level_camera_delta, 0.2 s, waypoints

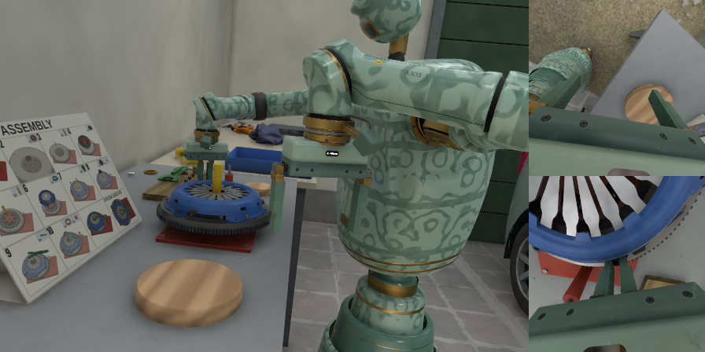R -141 303 1132, 1 100 0, -94 0 -33, 11. L 92 196 571, 0 100 -1, -97 -1 -25, 110. Base. Camera 386, 2 23 97, 100 -9 0

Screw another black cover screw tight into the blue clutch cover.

R498498501499501501490 L500500500
